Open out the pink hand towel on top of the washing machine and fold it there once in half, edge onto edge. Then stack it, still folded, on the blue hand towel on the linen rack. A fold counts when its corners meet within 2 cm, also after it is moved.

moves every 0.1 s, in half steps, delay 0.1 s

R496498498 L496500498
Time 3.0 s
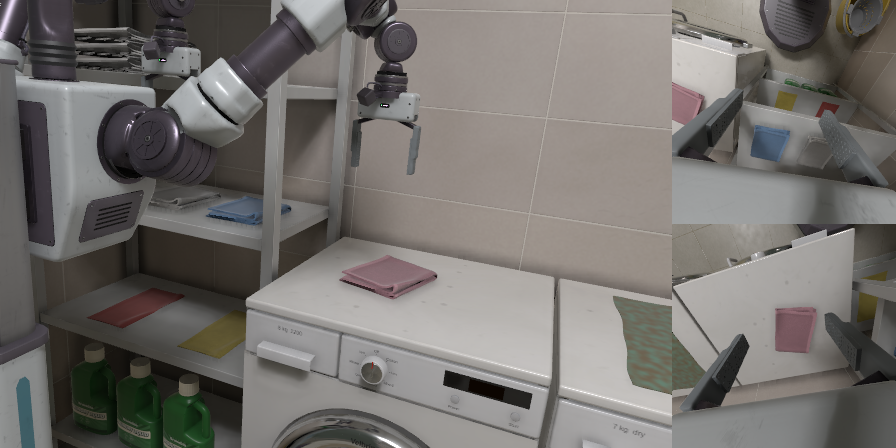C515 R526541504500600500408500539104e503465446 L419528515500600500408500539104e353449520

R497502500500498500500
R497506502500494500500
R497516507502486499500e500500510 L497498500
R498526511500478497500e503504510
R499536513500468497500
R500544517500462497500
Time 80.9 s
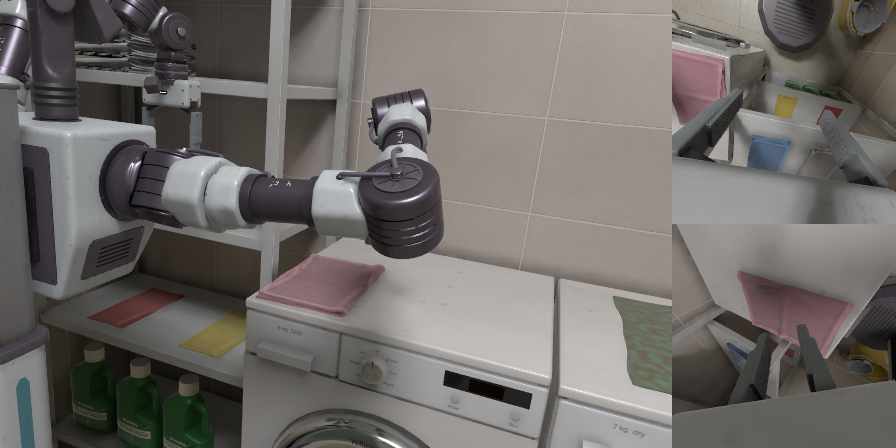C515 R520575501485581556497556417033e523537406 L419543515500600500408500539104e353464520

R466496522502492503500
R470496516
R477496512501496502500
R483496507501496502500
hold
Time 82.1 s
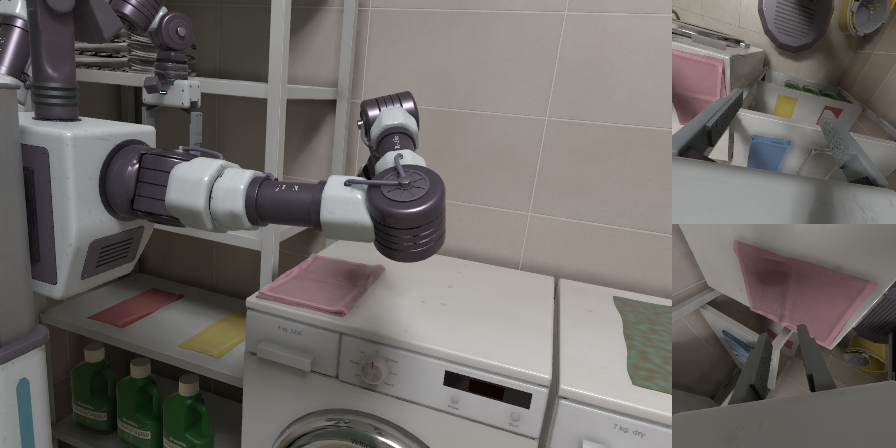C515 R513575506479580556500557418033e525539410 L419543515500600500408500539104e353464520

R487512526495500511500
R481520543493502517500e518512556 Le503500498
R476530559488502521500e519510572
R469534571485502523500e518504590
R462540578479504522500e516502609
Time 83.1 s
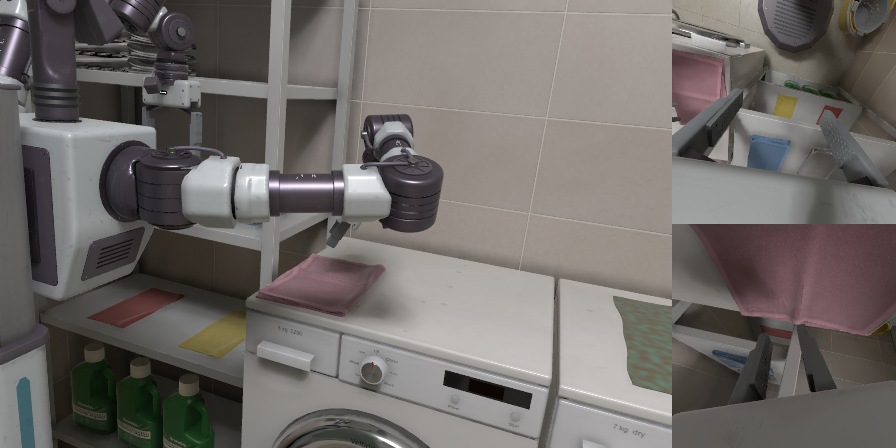C515 R502591535461586533483529406033e529536456 L419543515500600500408500539104e353463519

R499528564469516480500e458438623
R516516557471518474500e448430616
R529502551475520469500e441430603
R539488544481522467500e439432587
R543478536488520467500e444440567
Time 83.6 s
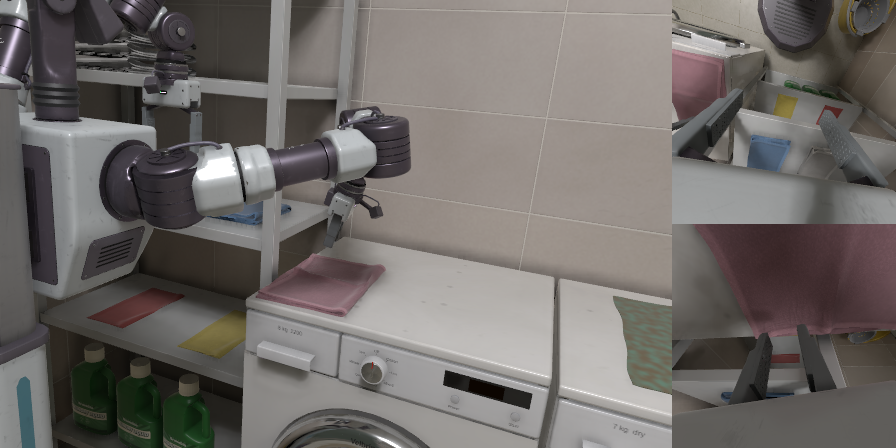C515 R504596550481597515472509404033e517520481 L419543515500600500408500539104e353463519

R543472529492518469500e448448554
R537472521494516475500e456460541
R528474515496512481500e466472532
R515484507499506488500e480484520
R504492502
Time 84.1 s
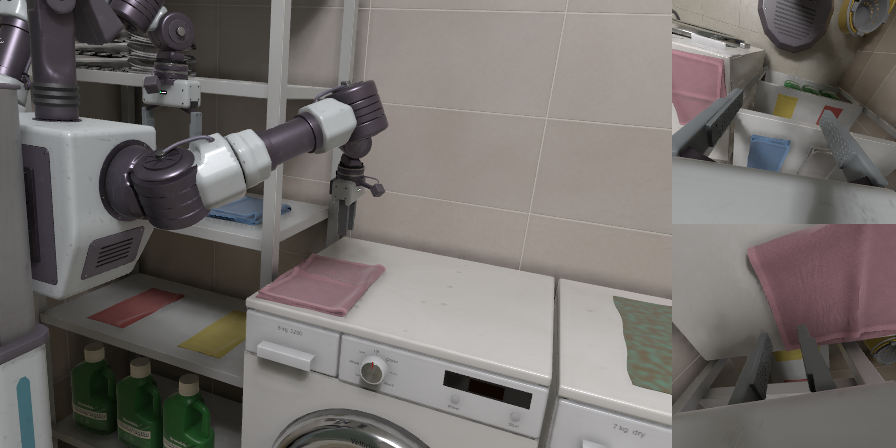C515 R514590556503599510462510408033e508511490 L419543515500600500408500539104e353463519

hold
hold
hold
R494514499494500502506
R493534500486498505518e471510543
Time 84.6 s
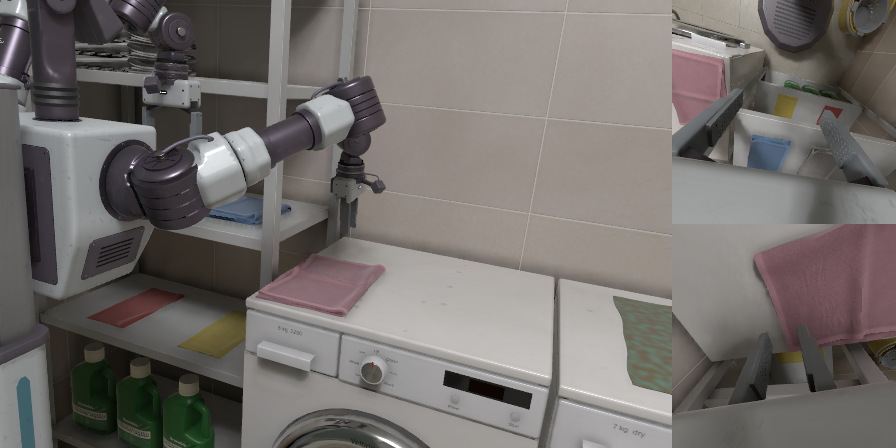C515 R514590556504599510462511408033e508511490 L419543515500600500408500539104e353463519

R491562501477496509500e452528571
R491576504473494510515
R491580504474494509500
R492566503482494506500
R494550499
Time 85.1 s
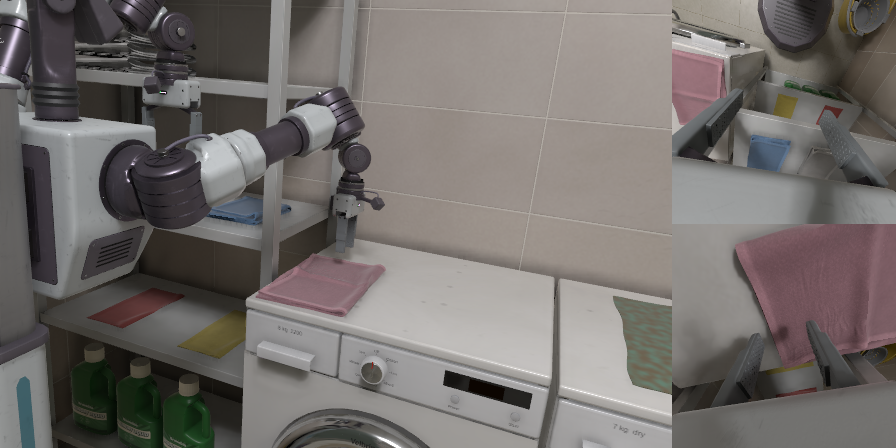C515 R513606557497600491465490407056e496521508 L419543515500600500408500539104e353463519

R497536495
R498524497500500500500
R498516497
R497508500
hold
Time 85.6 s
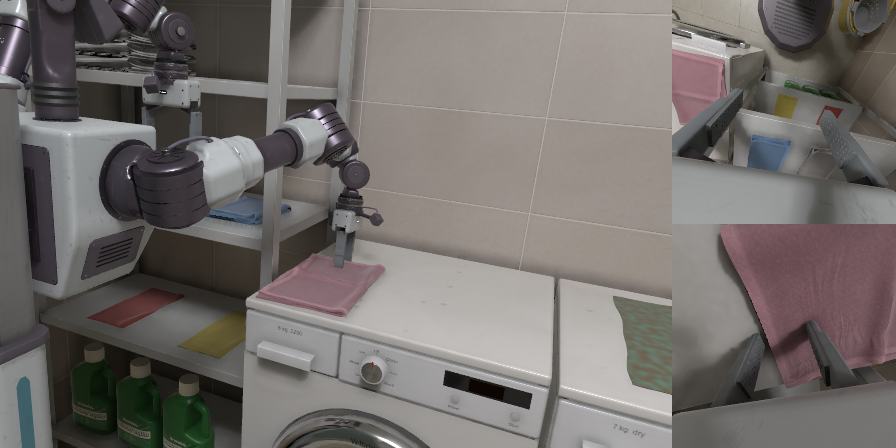C515 R512613557496599489466488407055e495526509 L419543514500600500408500539104e353463519

hold
R496504498500500500497
hold
R498504497500500500487
R497506495
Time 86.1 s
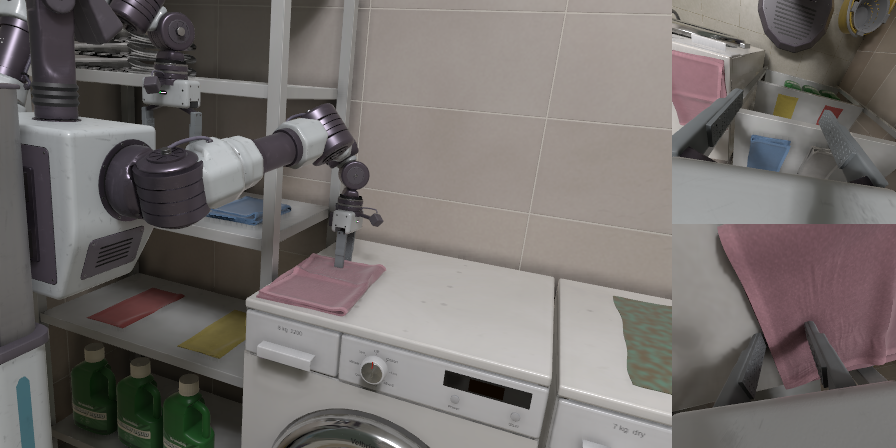C515 R513613557496599489466488407050e495526509 L419543515500600500408500539104e353463519

R497506495498500501490
R495504496500500500490
R496504498500500500490
R498504497500500500490
R498506497500500500490
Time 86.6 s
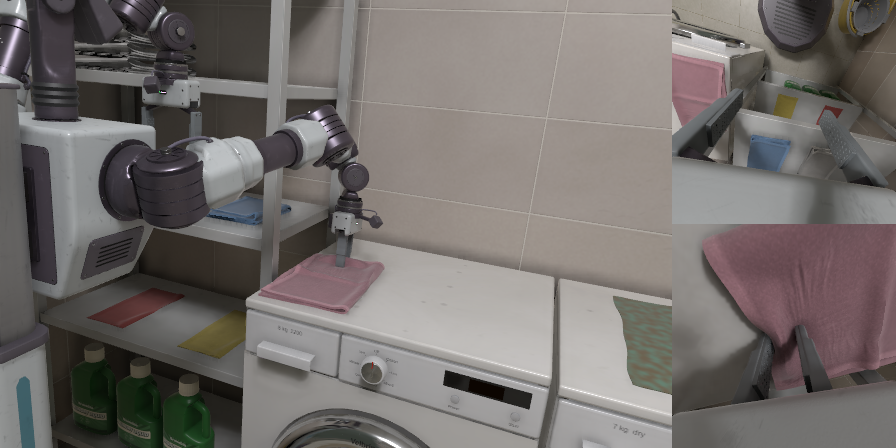C515 R512615557496599488466488407026e495527510 L419543515500600500408500539104e353463519

R498506497500500500490
R499506498502500499491
R499506498502500499493
R497506500502500499494
R497506500500500500495
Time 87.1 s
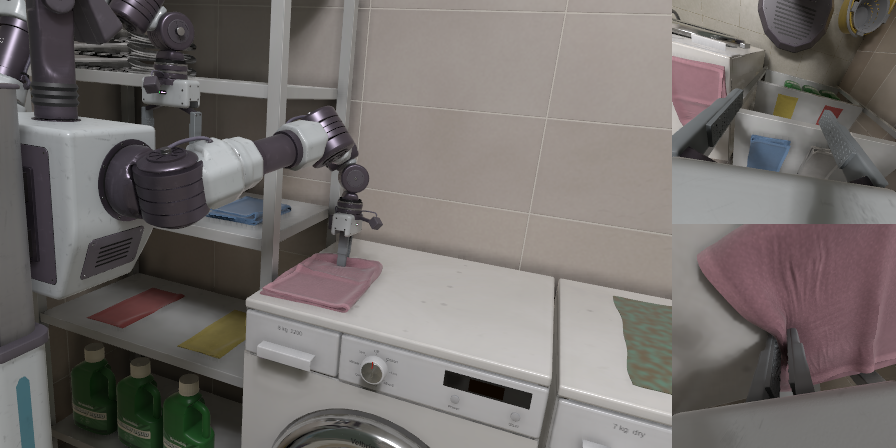C515 R512615557496599488466488407010e495527509 L419543514500600500408500539104e353463519

R499506498500500500495
R499506498500500500495
hold
hold
R500498500504500499500
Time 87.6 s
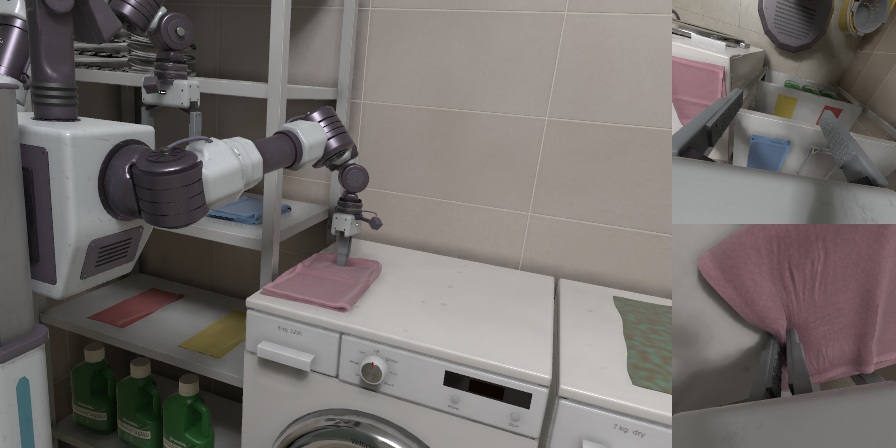C515 R512615557496599488466487407009e495527510 L419543515500600500408500539104e353463519

R500488500508500497500
R503470500514502495500
R504450499520502493500
R504430499526502491500
R504420499529500489500
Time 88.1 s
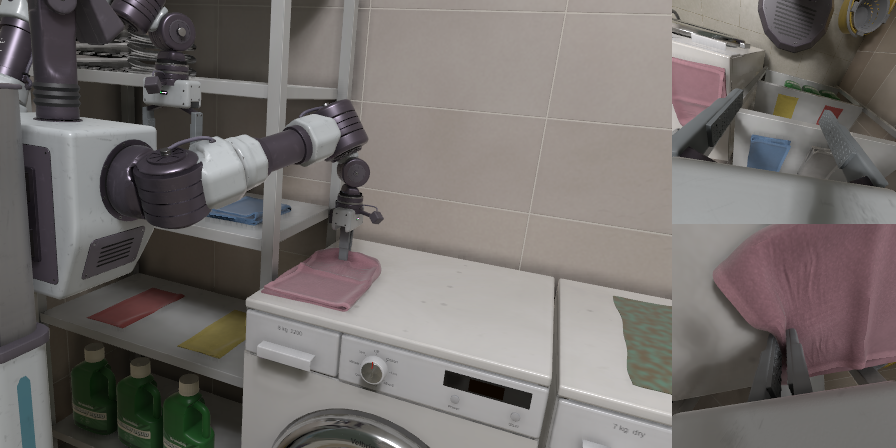C515 R513608557500600500465500406009e504520499 L419543515500600500408500539104e353463519

R506416501529498489500
R510416503527496490500
R513418505524492493500e521460443
R517418507523488494500
R519420506523486494500
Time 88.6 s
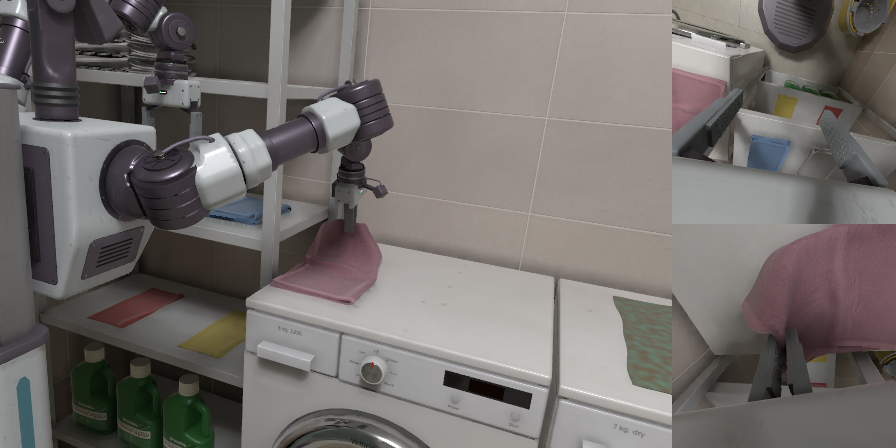C515 R517588558506598521470522407009e512510483 L419543515500600500408500539104e353463519

R519420509523484494500
R517426510521480495500
R514432512519476496500
R510444515518470497500
R506452515516466498500
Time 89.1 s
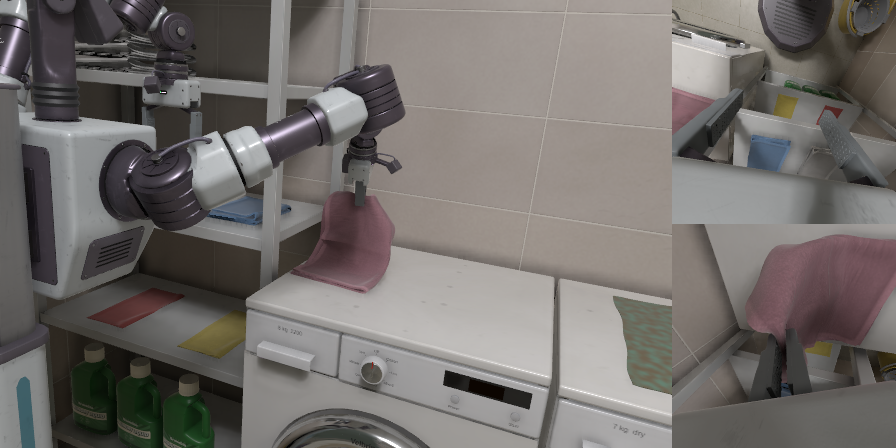C515 R521572561504592538487538408009e515506473 L419543515500600500408500539104e353463519

R503462518514462500500
R500466517513462501500
R498470518513460501500
R498470518513460501500
R496472518513460501500
